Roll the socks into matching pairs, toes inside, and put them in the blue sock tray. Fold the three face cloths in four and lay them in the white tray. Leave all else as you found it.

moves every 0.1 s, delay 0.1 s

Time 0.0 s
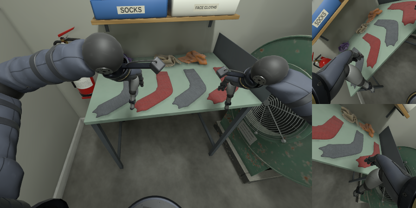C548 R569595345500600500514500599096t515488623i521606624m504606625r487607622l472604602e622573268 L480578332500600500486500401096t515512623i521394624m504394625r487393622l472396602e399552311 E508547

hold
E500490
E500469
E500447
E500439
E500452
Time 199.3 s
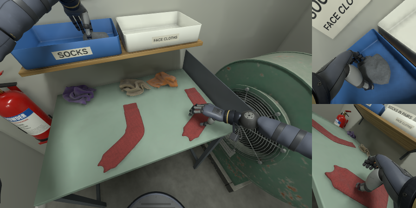C549 R550637342461588526427453550062t515508624i521585625m504585625r488586622l472588609e629580257 L425555396499600502534502406089t515505624i521401625m504402625r487401622l472402606e402534303 E500549

L497482498502500501500
L496482496504501501500e494491494
L494482494505500501500
L493482492505500501500
L493483491504500502500
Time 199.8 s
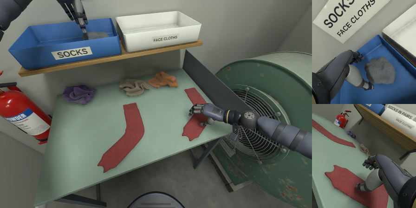C549 R550637342461588526427453550062t515508624i521585625m504585625r488586622l472588609e629580257 L422544394498600508534508406089t515505624i521401625m504402625r487401622l472402606e400530300 E500549

L491484491504500502500
L493488492503500501500
L494492494502500501500
L497496497
L499498499501500500500
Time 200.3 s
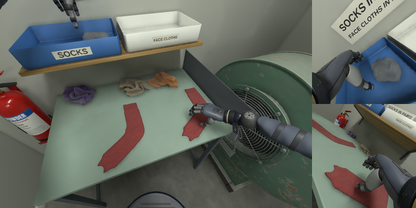C549 R550637342461588526427453550062t515508624i521585625m504585625r488586622l472588609e629580257 L419538391495599513534514407089t515505624i521401625m504402625r487401622l472402606e396529297 E500549

hold
hold
R500498502500501499500t500503500i500497500m500497500r500497500l500497500 L507500489500501500500t500494500i500506500m500505500r500504500l500504502
R501496505499503498500t500507500i500496500m500498500 L515499478501503500500t500486500i500514500m500512500r500512500l500511503
R502494508498504498500t500503500i500498500m500498500 L523497467502505501500m500512500r500512500l500511503
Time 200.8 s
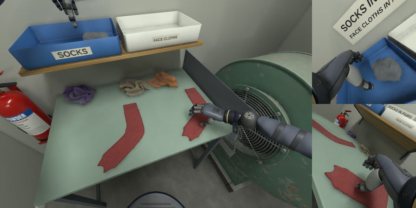C549 R550637343463589526427455551058t515510624i521583625m504583625r488584622l472585610e629578258 L422538386495599515532515406078t515499624i521408625m504407625r488406622l472407608e393530295 E500549

R502493510497504497500t500507500i500496500m500498500e500485512 L528497460502505501500t500487500i500513500m500512500r500512500l500509502e484498486
R502493512497504496500t500499500i500500501m500499500e500482514 L532498459502506500500t500494500i500506500m500511500r500511500l500506500
R503493513497505496500i500501500 L533499462501506500500t500495500i500506500m500505500r500505500l500505500
R503495513497505496500 L532499467501506500500t500496500i500504500m500505500r500505500l500504500
R503495513497505496500 L531499472501506500500t500496500l500502500
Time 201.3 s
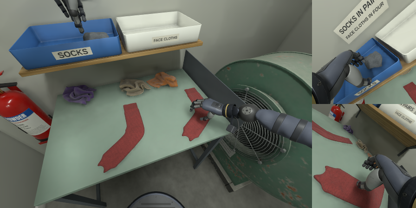C549 R552634349471593524429462559055t515512624i521582625m504582625r488583622l472585609e629571265 L438537367496598519522520404051t515487624i521421625m504420625r488420622l472419609e387530290 E500549

R503495513497505497500 L530502477501507500500m500502500
R503494513497506497500 L530504481500508500500t500488499i499506500m500504500
R503495514497507497500 L531510486499509500500t500497500i500502500m500501500
R503495515497507497500e495487514 L531518489498509500500t500501500i500499500m500499500e506503507
R504496515496507497500 L532526492498510500500m500498500e507505508
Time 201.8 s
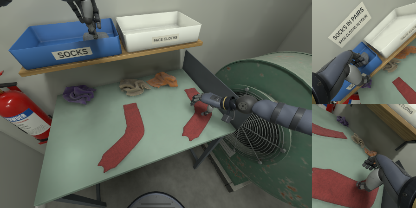C549 R554631356479595521434470569056t515512624i521583625m504582625r488583622l472585609e627565272 L455542357498598520507520402041t515480624i521425625m504424625r488422622l473420609e389530292 E500549

R503496516496507497500 L533531494498510500500
R503497515496507497500 L533536495498510500500
R503496516496507497500 L534540496498510500500
R504496516497507497500 L534543496498509500500
R503497516497507497500 L533543497499509500500e512518513
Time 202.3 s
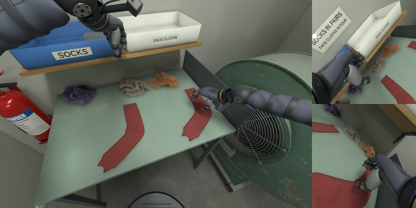C549 R556629364487598517442479579056t515512624i521583625m504582625r488583622l472585609e623563278 L473561355501599516490516402046t515483624i521423625m504423625r488422622l473420609e394538299 E500549

R503497517496507497500 L533542497499510500500e512517512
R502498517496507497500 L533542496498510500500e513517512
R502499517497507497500 L532540495498510500500
R502500517497507498500 L531537495498510500500
R502499517497506498500 L531535494497511501500
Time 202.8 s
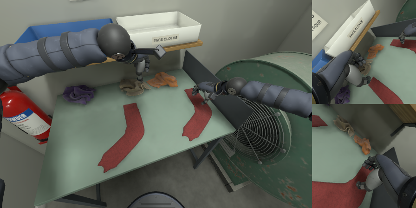C549 R557629373493599511452487587056t515512624i521583625m504582625r488583622l472585609e618562285 L490583352503599513472513405046t515483624i521423625m504423625r488422622l473420609e402547305 E500549

R503500518497506498500 L531534494497512501500
R502500518497507499500 L531535493497512501500
R502500519496507499500 L530535494497512501500e521514509
R502500519496507498500 L530535494497512502500
R502501519497507498500 L530535494497512502500
